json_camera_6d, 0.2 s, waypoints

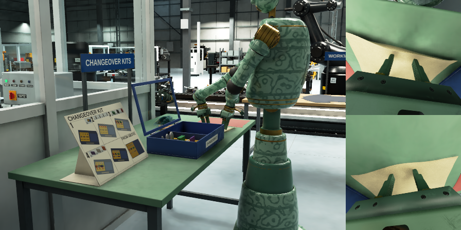R 224 77 2325, 23 97 4, 49 -16 86, 50. L 326 87 2267, -22 93 29, -50 15 -85, 50. Base. Camera 504, -1 -98 -17
{"right": {"position": [0.224, 0.077, 2.325], "rotation": [-0.839, 0.174, 0.516, 0.494, -0.156, 0.856], "gripper": 0.050}, "left": {"position": [0.326, 0.087, 2.267], "rotation": [0.837, 0.330, -0.436, -0.502, 0.147, -0.852], "gripper": 0.050}, "base": [0.000, 0.000, 0.000]}

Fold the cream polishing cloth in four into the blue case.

{"right": {"position": [0.224, 0.079, 2.325], "rotation": [-0.839, 0.173, 0.516, 0.494, -0.155, 0.855], "gripper": 0.050}, "left": {"position": [0.327, 0.089, 2.268], "rotation": [0.837, 0.330, -0.436, -0.502, 0.147, -0.852], "gripper": 0.050}, "base": [0.000, 0.000, -0.001]}
